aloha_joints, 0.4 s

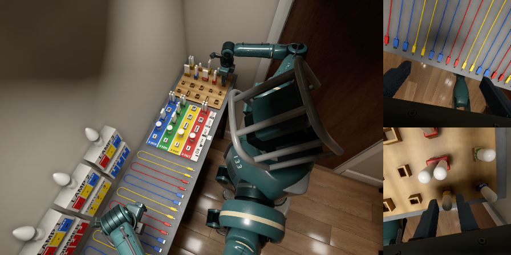R joints 101 111 -109 113 83 -83 9, 255 -532 72, 0 0 -100, -11 -99 0, 28. L joints -26 126 28 114 119 -76 37, 394 314 234, 0 0 -100, 0 -100 0, 110. Torso joints 419. Base. Camera 169 322 1045, 16 -46 -87, -96 -27 -4
[-0.454, 2.196, 0.494, 1.983, 2.072, -1.321, 0.641, 1.00, 1.758, 1.944, -1.911, 1.967, 1.445, -1.448, 0.150, 0.26, 0.419, 0.000, 0.000, 0.000]

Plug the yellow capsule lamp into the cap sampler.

[-0.454, 2.196, 0.494, 1.983, 2.072, -1.320, 0.641, 1.00, 1.748, 1.932, -1.979, 1.950, 1.422, -1.371, 0.154, 0.26, 0.420, 0.000, 0.000, 0.000]
